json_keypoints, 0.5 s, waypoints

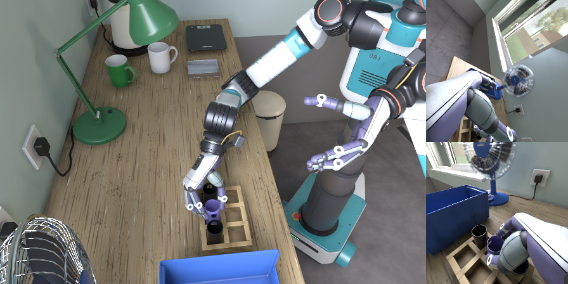R 639 -157 65, 19 58 -79, 93 -37 -4, 30, tips 15 22 122, 21 66 123, 4 68 123, -12 62 120, -28 63 108. L 531 -14 341, 57 -82 -6, -75 -55 36, 93, tips 15 10 122, 21 -103 119, 4 -105 123, -13 -106 119, -28 -101 98. Camera 940 94 725, -53 -43 -73, -63 78 0
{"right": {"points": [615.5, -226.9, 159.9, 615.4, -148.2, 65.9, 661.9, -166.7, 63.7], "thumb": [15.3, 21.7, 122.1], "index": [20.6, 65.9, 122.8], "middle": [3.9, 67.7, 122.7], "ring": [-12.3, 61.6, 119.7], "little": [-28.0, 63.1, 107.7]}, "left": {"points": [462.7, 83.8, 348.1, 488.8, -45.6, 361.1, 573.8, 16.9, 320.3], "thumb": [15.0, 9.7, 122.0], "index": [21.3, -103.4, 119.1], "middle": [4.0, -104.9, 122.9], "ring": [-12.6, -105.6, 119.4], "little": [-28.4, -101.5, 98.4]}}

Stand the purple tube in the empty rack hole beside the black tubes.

{"right": {"points": [616.9, -227.2, 159.7, 615.2, -148.1, 65.7, 664.2, -167.7, 63.2], "thumb": [15.5, 19.8, 122.3], "index": [20.9, 67.9, 123.2], "middle": [3.8, 68.6, 122.7], "ring": [-12.3, 62.6, 119.7], "little": [-28.0, 64.0, 107.7]}, "left": {"points": [462.9, 83.4, 348.1, 488.8, -46.1, 361.0, 573.9, 16.3, 320.2]}}
